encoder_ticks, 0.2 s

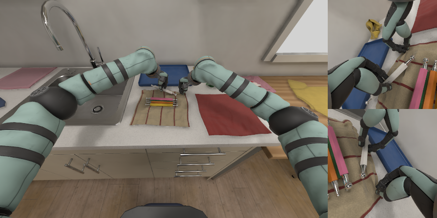R joints 80 44 -50 85 83 -84 56, 648 -100 927, 0 0 -100, 92 38 0, 0, tips 13 39 103, 18 46 105, 3 43 104. L joints 94 35 -62 72 91 -76 47, 656 6 952, -1 0 -100, -84 54 1, 9, tips 13 -28 105, 18 -50 106, 3 -50 106. Torso joints 179. Base. Head 0 35. Camera 192 0 1294, 68 0 -73, 0 -100 0
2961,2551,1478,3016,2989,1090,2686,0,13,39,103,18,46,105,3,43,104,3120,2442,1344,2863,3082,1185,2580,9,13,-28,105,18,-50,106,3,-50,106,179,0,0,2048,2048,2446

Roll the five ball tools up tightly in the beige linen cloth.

2961,2551,1478,3017,2988,1090,2686,0,17,63,89,17,28,95,4,36,100,3124,2461,1338,2907,3080,1166,2634,0,14,-37,102,18,-44,104,3,-47,105,179,0,0,2048,2048,2446
